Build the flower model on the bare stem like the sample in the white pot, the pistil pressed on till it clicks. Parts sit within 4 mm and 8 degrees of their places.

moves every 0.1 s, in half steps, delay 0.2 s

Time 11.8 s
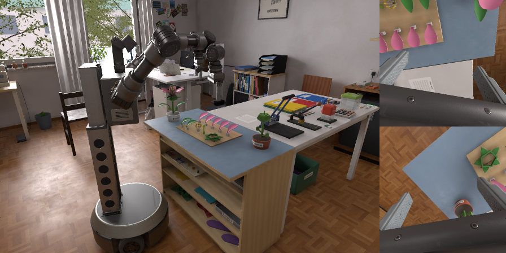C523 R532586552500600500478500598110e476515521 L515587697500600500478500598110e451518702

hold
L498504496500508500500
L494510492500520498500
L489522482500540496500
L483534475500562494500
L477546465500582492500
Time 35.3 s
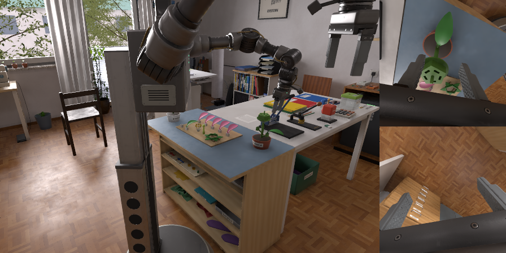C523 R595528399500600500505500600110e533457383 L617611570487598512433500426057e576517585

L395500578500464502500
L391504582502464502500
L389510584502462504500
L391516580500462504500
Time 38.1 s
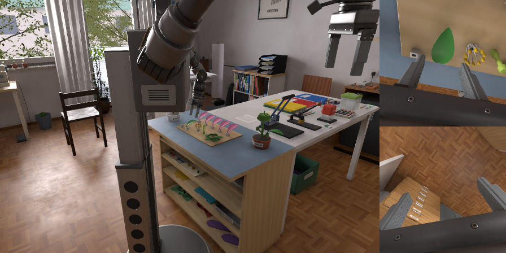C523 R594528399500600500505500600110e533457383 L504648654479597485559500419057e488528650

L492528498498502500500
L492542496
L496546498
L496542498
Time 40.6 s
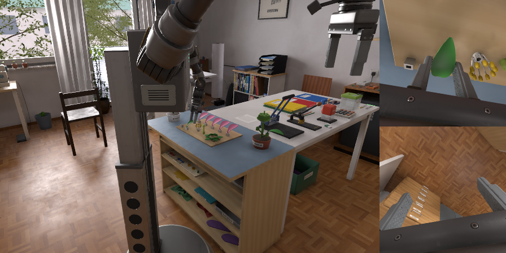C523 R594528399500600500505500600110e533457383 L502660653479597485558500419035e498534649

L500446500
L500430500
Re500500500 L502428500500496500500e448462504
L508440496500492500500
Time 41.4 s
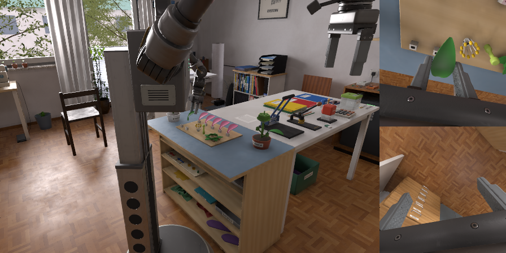C523 R594528399500600500505500600110e533457383 L507641651482597483567500425035e484524650

L600458438502446500500
L606454434502444500500
L610452434500442498500
L608452436500442498500
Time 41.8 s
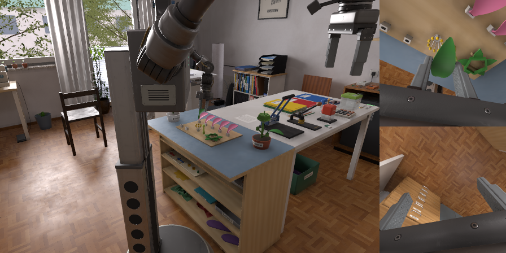C523 R594528399500600500505500600110e533457383 L526632639489597479588500453035e487524650

L610454436500440500500
L610454436502440500500
L610454436502442500500
L608452436502442500500
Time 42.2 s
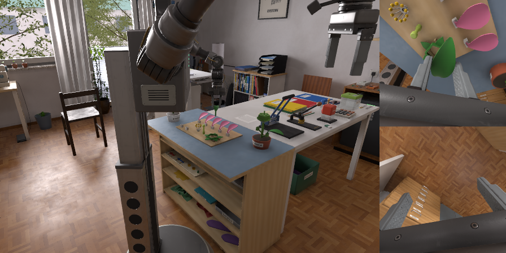C523 R594528399500600500505500600110e533457383 L551622625500598478600500497035e496526649

L608452436502440502500
L608452436502440502500e583500481
L608454438502442500500e589492477
L600456444502446500500
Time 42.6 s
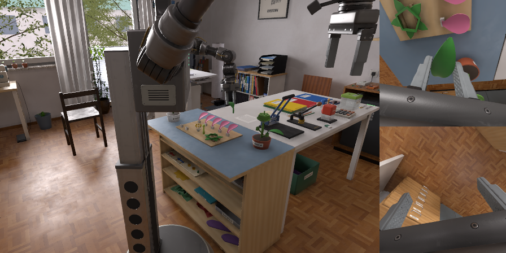C523 R594528399500600500505500600110e533457383 L570613614506598480595501533035e511528647

L582464453502454500500
L563476464500464500500
L537502479500476500500
L520524489500484500500
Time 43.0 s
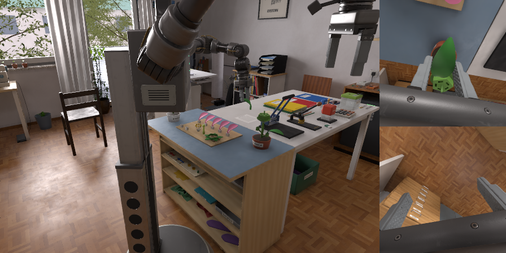C523 R595528399500600500505500600110e533457383 L587606604512598485579500561035e526527641

L506538496500490500500
L502538500
L500524502
hold
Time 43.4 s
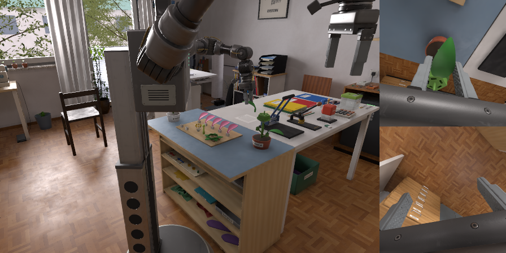C523 R594528399500600500505500600110e533457383 L590612603513598486574500567035e529529640

hold
hold
hold
L500516498
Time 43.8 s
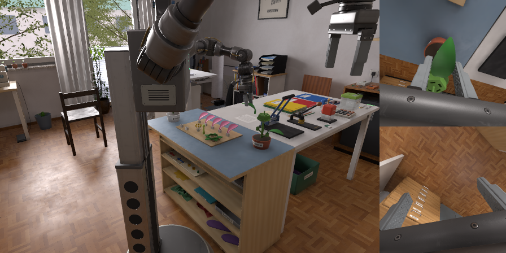C523 R594528399500600500505500600110e533457383 L590613603513598486574500567035e529530640

L502536496
L506558492500500502500
L510568488
L517562479
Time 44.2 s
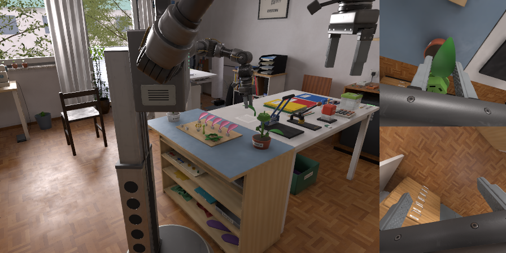C523 R594528399500600500505500600110e533457383 L590620602512598486574501567035e530532639

L523546473
L519532479
L508526490502500500500
L500522498
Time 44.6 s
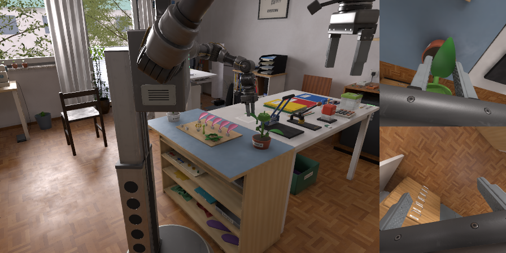C523 R595528399500600500505500600110e533457383 L594630598512598486574501567035e536537635

L498522500e506504496
L500522502
L500522500
L500516500
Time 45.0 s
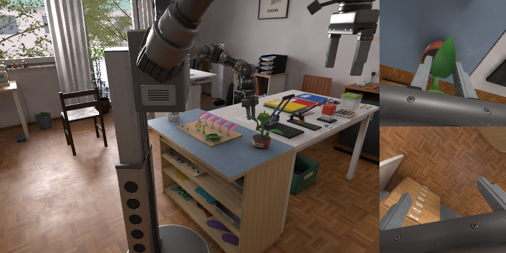C523 R594528399500600500505500600110e533457383 L594635598512598486574500567035e538539633

hold
hold
hold
hold
L500500500500500500519
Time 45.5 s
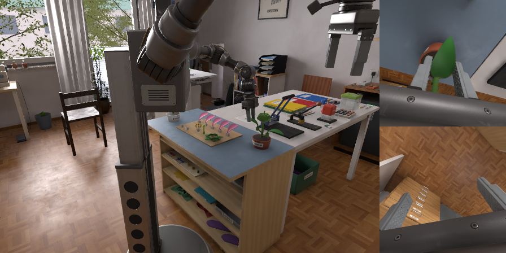C523 R594528399500600500505500600110e533457383 L594637598512598486574500567035e538540633

hold
hold
hold
hold
hold
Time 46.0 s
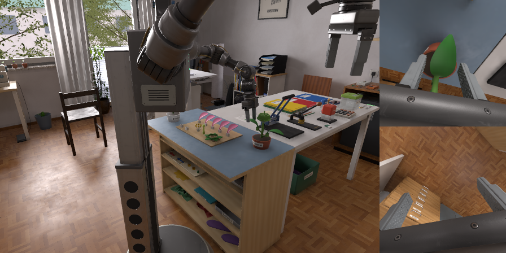C523 R594528399500600500505500600110e533457383 L594637597512598486574500567054e538540633

L498484502
L496468504
L492442508
L488424510500500500538
L484418513
L478430511
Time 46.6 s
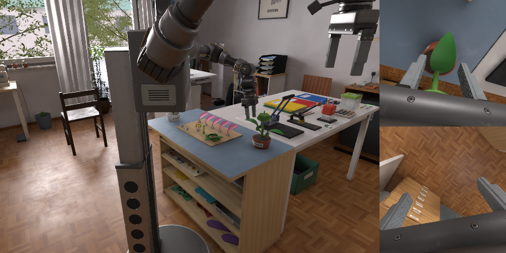C523 R595528399500600500505500600110e533457383 L593629599512598486574500567054e535535636

L462462511502502502500
L442498512504504504500
L420530515506506506500
L405546517506506506500
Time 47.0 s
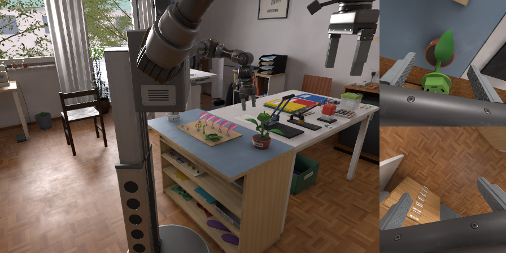C523 R594528399500600500505500600110e533457383 L587618601512599487575500567092e528531640

L391554520506506508500
L387556518508506508500
L385558518508506508500
L385558518508506506500
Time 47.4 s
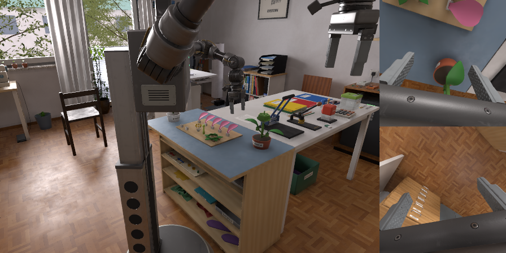C523 R594528399500600500505500600110e533457383 L568627605507599491577500564092e517533644

L389556518508504506500
L395554518508504506500
L412554515506504506500
L436554512504504504500e490506502
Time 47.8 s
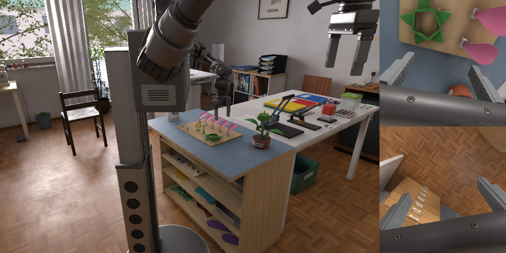C523 R594528399500600500505500600110e533457383 L545638608502600498579500561092e507534647

L464548505
L486538502
L496522500
hold
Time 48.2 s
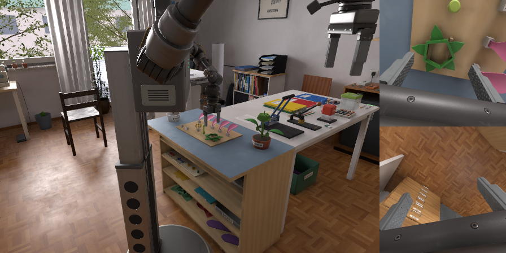C523 R594528399500600500505500600110e533457383 L534648610500600500581500559092e507536647

hold
hold
hold
L504512494
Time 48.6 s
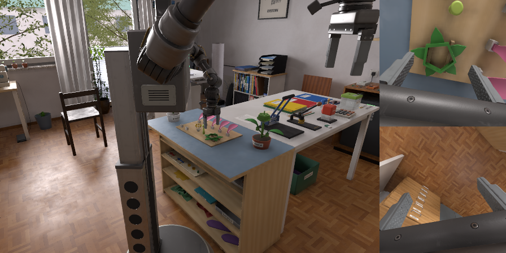C523 R594528399500600500505500600110e533457383 L533650610500600500581500559092e507537647

L508524490
L511540484
L513550482
L509554484500502500500
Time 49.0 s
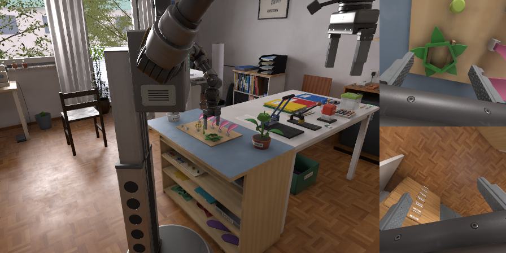C523 R594528399500600500505500600110e533457383 L534653609500600500581500559092e510540645

L506548490
L504538496
L500530498
hold
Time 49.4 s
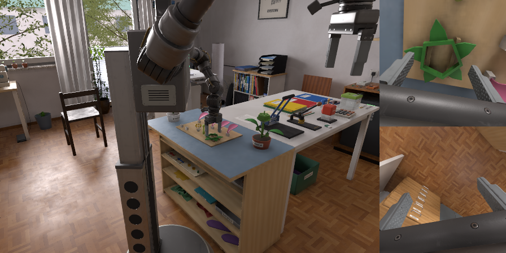C523 R595528399500600500505500600110e533457383 L536664606500600500581500558092e516547642

L500506500
hold
L500500500500500500479
hold
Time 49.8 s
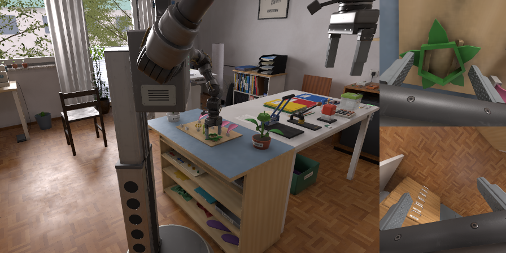C523 R594528399500600500505500600110e533457383 L536667606500600500581500558092e517548642

hold
hold
hold
hold
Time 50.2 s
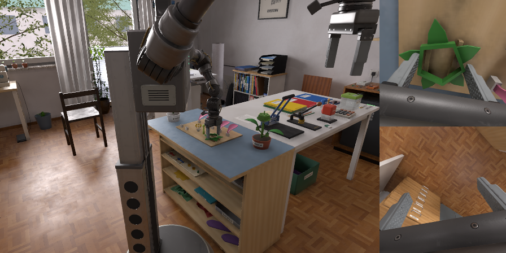C523 R594528399500600500505500600110e533457383 L536667606500600500581500558075e517548642

L500484500500500500494
L500466500
L502442498
L506428498
L524424493500498500500
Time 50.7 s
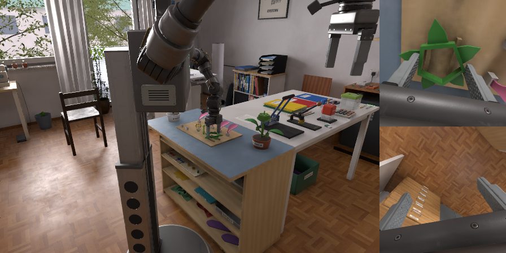C523 R595528399500600500505500600110e533457383 L536661606500600500581500558075e514545643

L546428486
L571424480500496502500e540476491
L589418475500496502500
L601412474502496500500
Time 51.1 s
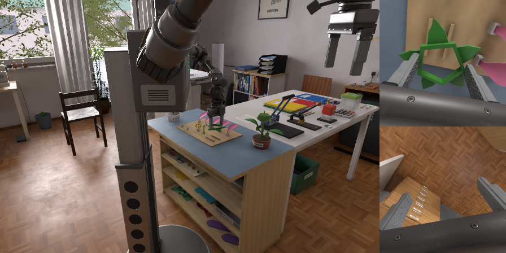C523 R594528399500600500505500600110e533457383 L544645604500600500580500559075e515539644

L601410472502496500500
L601408470500496500500
L601410470500496500500e573460467
L603414470500496500500e583438459
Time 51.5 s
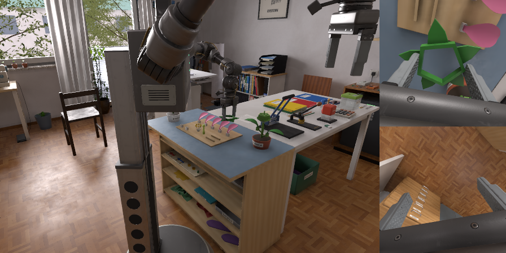C523 R595528399500600500505500600110e533457383 L564627598500600500579500562075e528534640

Re502500500 L607420470500494500500e586422449
L615436468500494500500e586426439
L617454468500496500500e586446429
L603474472502496500500
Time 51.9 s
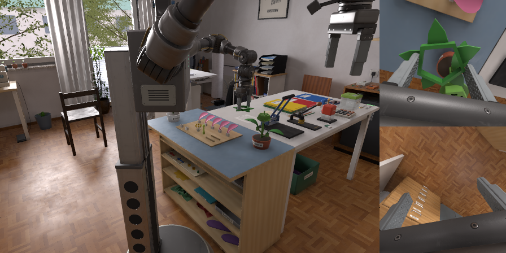C523 R594528399500600500505500600110e533457383 L589611592500600500576500565075e544520630

L581490479
L552510486500498498500
L528522493
L510520498
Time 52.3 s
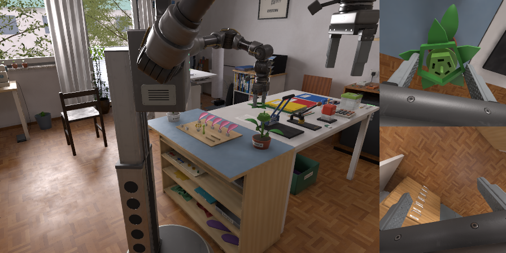C523 R595529398500600500505500600110e533457383 L603609588500600500575500566075e556517619

L502508500500500500500
hold
hold
L498500500
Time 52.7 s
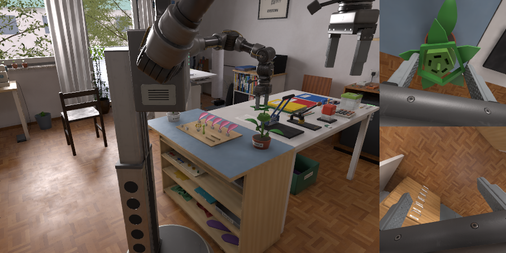C523 R594528399500600500505500600110e533457383 L604612587500600500575500566075e557519618

L504502496
L514506486
L519514479
L519522477
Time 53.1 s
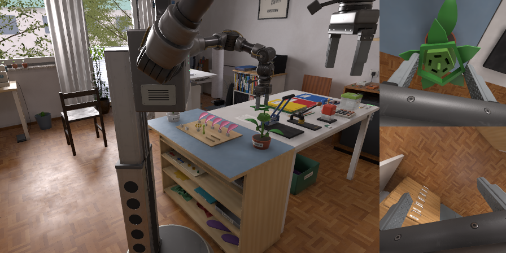C523 R594528399500600500505500600110e533457383 L606612586500600500575500566075e559519616

L513528484
L508530492
L502528498
L498522502
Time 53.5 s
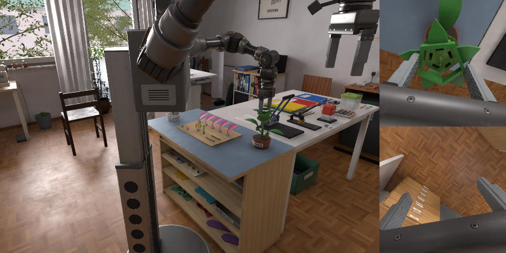C523 R595528398500600500505500600110e533457383 L609617583500600500575500566075e562522612

L500518502
L500522500
L500524500
L500524500
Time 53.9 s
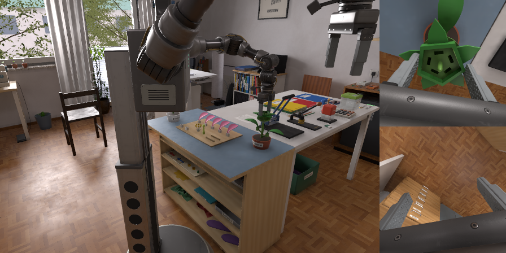C523 R594528399500600500505500600110e533457383 L609622583500600500575500566075e562525612

L500518500
L498510500
hold
hold
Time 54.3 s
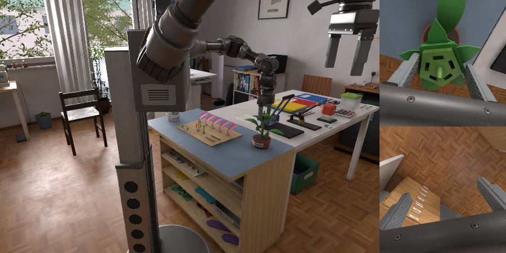C523 R595528399500600500505500600110e533457383 L609626583500600500575500566075e563528611

hold
L500500500500498500515
hold
hold
hold
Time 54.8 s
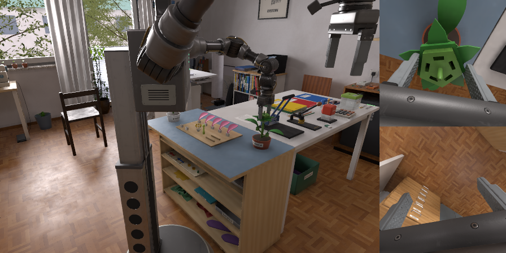C523 R595528399500600500505500600110e533457383 L608626583500600500574500567086e563528611

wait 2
L500484500
L500468500
L500446500500502500500e496464508
L498434500500504500500e494454506
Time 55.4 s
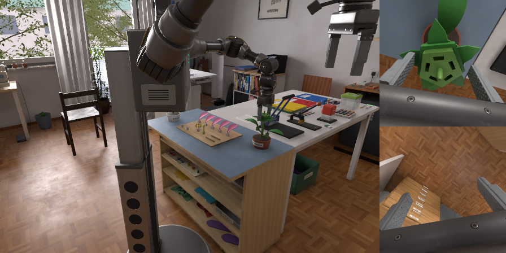C523 R595528399500600500505500600110e533457383 L609623583500600500574500567090e562526612

L494442504500510500500
L488460510500518500479
L477482527500532500500
L465494541500548500500
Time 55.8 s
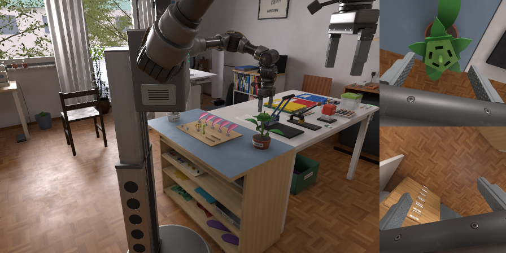C523 R594528398500600500505500600110e533457383 L607612584500600500579500562090e560519614

L446504562500566500500
L433512576500582500500
L427530583500590500500
L425548583500594500500e430512558
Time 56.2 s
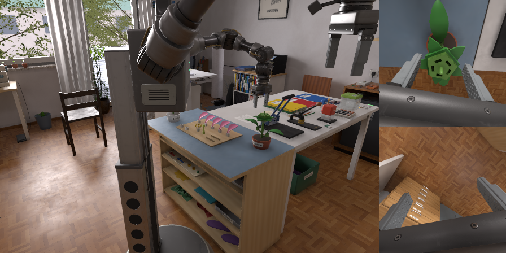C523 R595528399500600500505500600110e533457383 L600612593500600500595500531069e551517625

L429568579500592500500e436524550
L435576574500590500500e439540544
L435582574502586500500e439552538
L438580572502582500500e441548532
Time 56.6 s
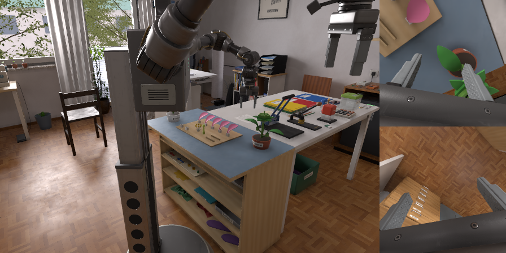C523 R594528399500600500505500600110e533457383 L585622609500600500595500468069e537522635

L448576560500568500500e457538522
L460570545500552500500
L479556525500530498500
L490540510500514498500
